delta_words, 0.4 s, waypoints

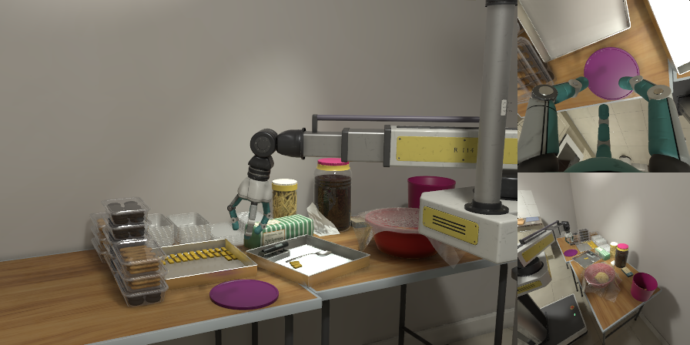R -34 439 1464, -20 98 6, 88 21 -44, 52, tips 0 -34 146, 29 17 147, -29 17 147. Camera 614, 0 19 98, 100 1 0

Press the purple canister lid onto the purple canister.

R left 20 down 5 near 43 tipnear 3 ccw 4 tipright 12 open 1t500500501i500500500m501500500
